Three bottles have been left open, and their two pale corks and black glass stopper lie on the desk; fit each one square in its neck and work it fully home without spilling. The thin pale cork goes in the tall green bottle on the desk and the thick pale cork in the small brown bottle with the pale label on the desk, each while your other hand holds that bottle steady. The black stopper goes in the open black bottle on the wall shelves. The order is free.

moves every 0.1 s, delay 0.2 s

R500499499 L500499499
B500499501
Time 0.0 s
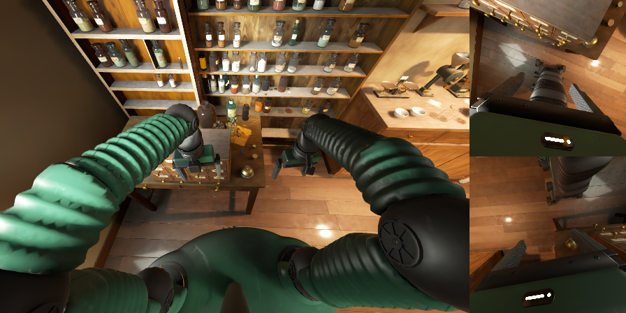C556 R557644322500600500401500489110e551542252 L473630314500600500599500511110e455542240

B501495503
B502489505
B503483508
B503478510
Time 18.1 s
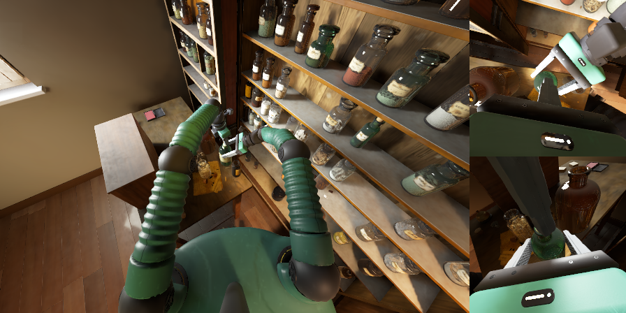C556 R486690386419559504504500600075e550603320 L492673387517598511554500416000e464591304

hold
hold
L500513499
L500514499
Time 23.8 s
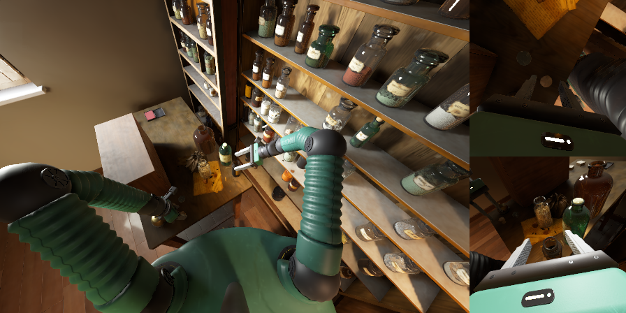C556 R504685363419559503504500600083e562583311 L435705301513598514572500430054e420561272

R495532500 L500512499
R497520499 L500507499
R499510499
hold
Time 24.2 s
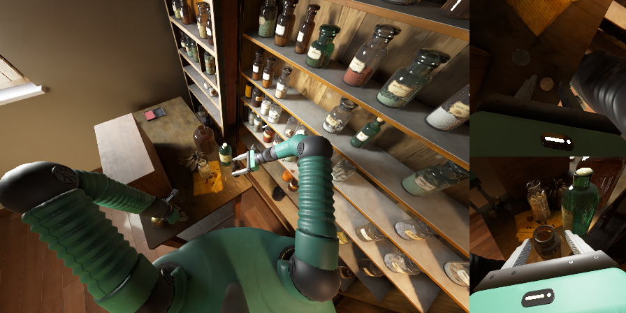C556 R501700363419559503504500600083e562595316 L435712300514598514571500430054e415568276

R501500499 L501499499
R501499499500501500468 L501499499500500500465
hold
R500498499500500500500
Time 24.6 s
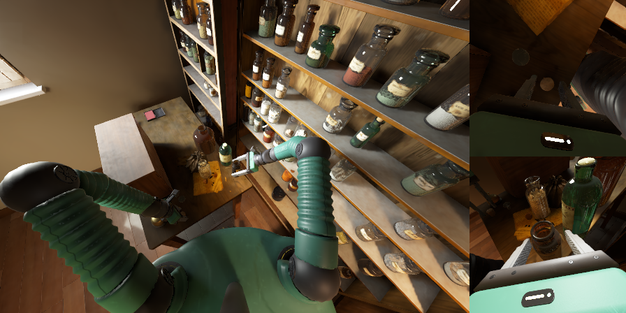C556 R501702363419559503504500600083e562597317 L435712301514598514571500430054e415569277

hold
R500498499 L500499499
hold
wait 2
L501493500
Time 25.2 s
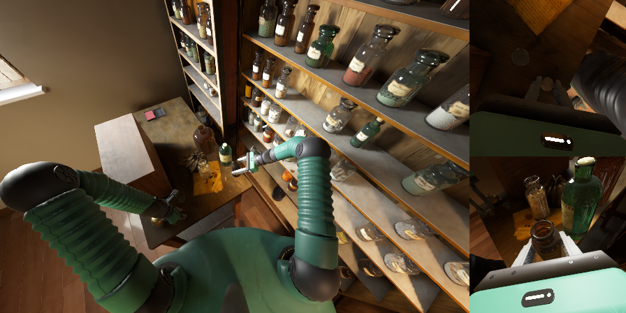C556 R501702363419559504504500600056e562597317 L435712300514598514571500430031e414569277

L503486501
L507475504
L510465508
L515458513
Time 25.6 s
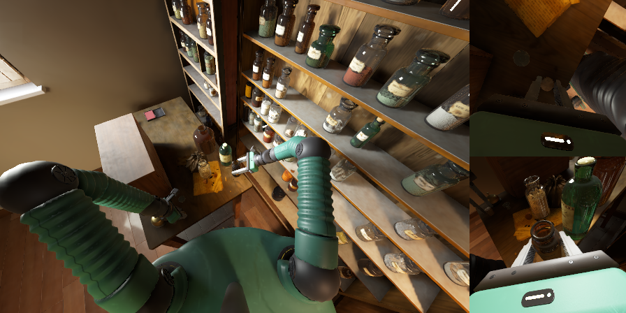C556 R501702363419559503504500600056e562597317 L436709301513598514571500430031e417566276

L520456517
L524457521
L528460524
L531465527
